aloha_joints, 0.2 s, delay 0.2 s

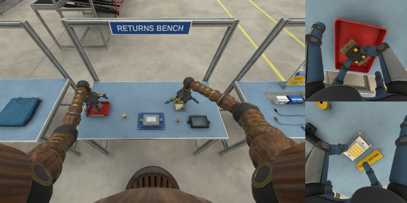R joints 40 55 -96 65 58 -71 32, 733 -269 70, 0 0 -100, 100 1 0, 68, tips 0 -44 179, 144 0 159, 0 43 179, -146 0 158. L joints 45 37 -46 55 26 -83 47, 712 500 60, 0 0 -100, -57 -82 0, 41, tips 0 30 178, 115 0 177, 0 -31 178, -117 0 176. Torso joints 652. Base. Camera 110 1 1025, 56 0 -83, -1 -100 0
[0.783, 0.645, -0.807, 0.967, 0.456, -1.457, 0.823, 0.21, 0.000, 0.030, 0.178, 0.115, 0.000, 0.177, 0.000, -0.031, 0.178, -0.117, 0.000, 0.176, 0.704, 0.953, -1.674, 1.143, 1.020, -1.242, 0.557, 0.35, 0.000, -0.044, 0.179, 0.144, 0.000, 0.159, 0.000, 0.043, 0.179, -0.146, 0.000, 0.158, 0.652, 0.000, 0.000, 0.000]

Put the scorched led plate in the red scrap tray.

[0.740, 0.652, -0.792, 0.851, 0.460, -1.361, 0.802, 0.14, 0.000, 0.025, 0.176, 0.116, 0.000, 0.177, 0.000, -0.024, 0.176, -0.116, 0.000, 0.177, 0.675, 0.922, -1.665, 1.069, 1.009, -1.202, 0.534, 0.33, 0.000, -0.043, 0.178, 0.146, 0.001, 0.158, 0.000, 0.042, 0.179, -0.146, 0.000, 0.158, 0.652, 0.000, 0.000, 0.000]
